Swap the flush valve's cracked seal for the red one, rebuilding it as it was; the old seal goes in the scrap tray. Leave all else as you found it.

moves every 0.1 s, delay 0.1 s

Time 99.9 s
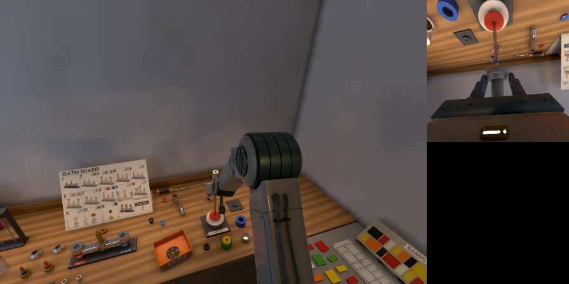C527 R503652424486568572402500481047e525547325

R500515499
R500517500
R500519500
R500523500
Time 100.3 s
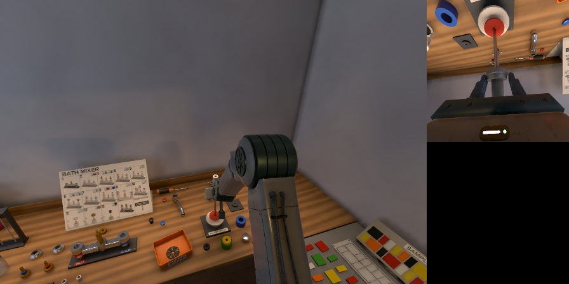C527 R503660424486568572402500481047e526551330

R500528500
R499539499
R500546499
R500547500e503530527
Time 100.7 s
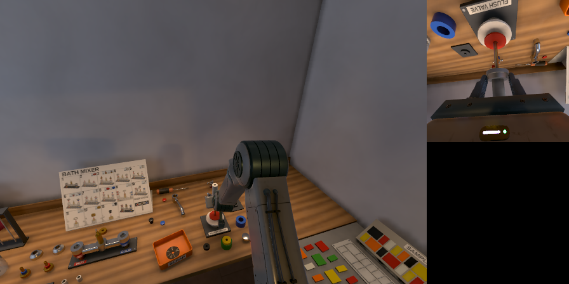C527 R503674424486568572402500481047e525560339

R500543500e503529524
R500533499e501523517
R500522499
R500513499
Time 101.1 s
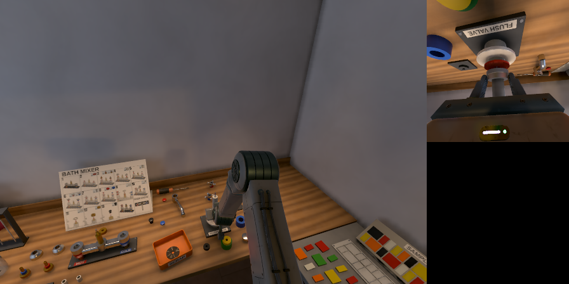C527 R503689424486568572402500481047e526570347

R500507500
R500504500
hold
hold
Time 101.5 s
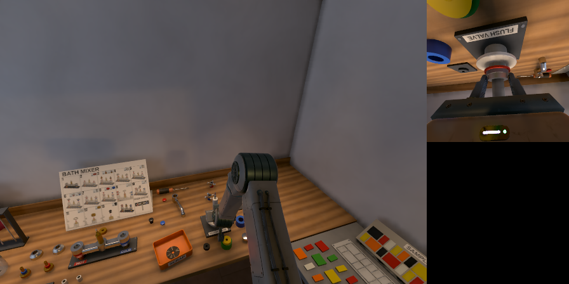C527 R503690424486568572402500481047e526571348

R500502500
R500501500499500500521
hold
hold
hold
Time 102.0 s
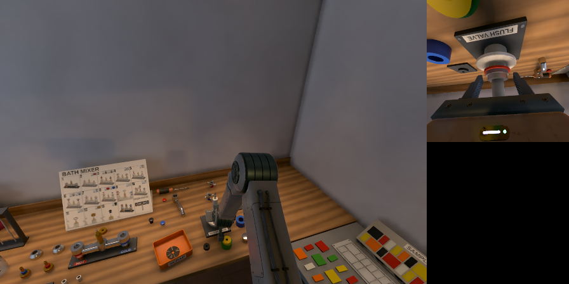C527 R503690424486569571402500481068e526571348

R501500499
R502495493
R505489486501501500520
R515485481501502500500
R528486480500504500500
